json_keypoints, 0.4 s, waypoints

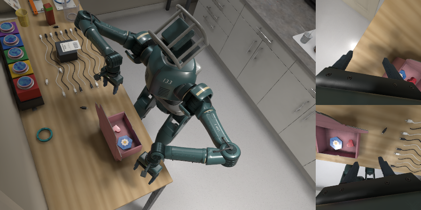R 313 -138 248, 8 0 -100, 15 -99 1, 57. L 443 301 147, 26 2 -97, 11 -99 0, 88. Base. Camera 824 510 1415, -46 -30 -83, -73 66 17
{"right": {"points": [303.8, -138.0, 367.3, 307.5, -99.8, 247.2, 318.9, -176.4, 248.1]}, "left": {"points": [412.2, 298.0, 262.4, 449.2, 247.2, 146.7, 437.4, 354.7, 146.3]}, "base": [0.0, 0.0, 0.000]}

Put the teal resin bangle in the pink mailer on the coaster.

{"right": {"points": [425.3, -184.5, 361.0, 455.0, -142.8, 245.8, 466.3, -219.4, 247.0]}, "left": {"points": [412.9, 298.1, 261.9, 449.7, 247.5, 146.2, 437.9, 354.9, 145.9]}, "base": [-0.1, 0.2, 0.000]}
